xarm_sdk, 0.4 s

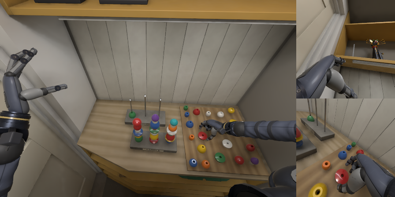R 427 -447 52, -2 29 -96, 100 5 0, 43, tips 15 7 124, 15 86 126, 6 44 74, -10 40 66, -21 39 60. L 518 182 554, 72 -69 -3, -41 -39 -82, 96, tips 15 12 123, 21 -106 124, 4 -106 125, -13 -107 122, -28 -104 102. Camera 128 -20 787, 66 -17 -73, -25 -97 0
right.set_servo_cartesian([426.8, -446.7, 51.5, -179.9, -17.2, 92.9])
right.set_gripper_position(377)
right.move_thumb(14.7, 7.3, 124.3)
right.move_index(14.9, 86.1, 125.6)
right.move_middle(6.1, 43.5, 74.2)
right.move_ring(-9.9, 40.2, 65.7)
right.move_little(-21.4, 39.3, 59.8)
left.set_servo_cartesian([517.5, 182.1, 553.6, -92.4, -34.4, -132.3])
left.set_gripper_position(850)
left.move_thumb(15.1, 12.0, 123.1)
left.move_index(21.1, -105.7, 124.2)
left.move_middle(4.0, -106.2, 125.3)
left.move_ring(-12.5, -106.9, 121.5)
left.move_little(-28.1, -104.4, 102.2)

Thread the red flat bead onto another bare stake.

right.set_servo_cartesian([426.2, -448.2, 43.9, -179.9, -17.1, 92.7])
right.set_gripper_position(381)
right.move_thumb(14.7, 7.6, 124.3)
right.move_index(15.0, 86.5, 125.5)
right.move_middle(6.1, 43.6, 73.6)
right.move_ring(-9.9, 40.2, 65.8)
right.move_little(-21.0, 39.2, 58.9)
left.set_servo_cartesian([517.0, 182.3, 553.8, -92.3, -34.4, -132.2])
